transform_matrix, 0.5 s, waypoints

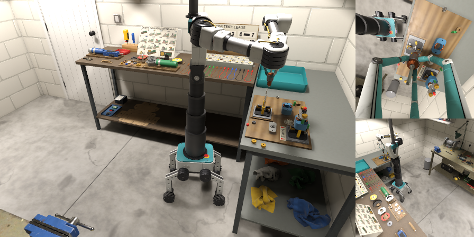R 441 -106 1111, -3 -5 -100, 89 -45 -1, 31, tips 0 -24 198, 14 8 197, -22 12 199. Base. Camera 22 -1445 1658, -9 83 -54, 100 9 -2
matrix: 0.446 0.895 -0.034 0.441 0.893 -0.447 -0.052 -0.106 -0.061 -0.007 -0.998 1.111; gripper: 0.031; thumb: 0.000 -0.024 0.198; index: 0.014 0.008 0.197; middle: -0.022 0.012 0.199
base: 0.000 0.000 0.000

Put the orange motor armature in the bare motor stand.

matrix: 0.426 0.893 -0.143 0.433 0.893 -0.441 -0.094 -0.121 -0.147 -0.088 -0.985 1.037; gripper: 0.016; thumb: -0.001 -0.001 0.191; index: 0.001 0.000 0.192; middle: 0.006 -0.012 0.185
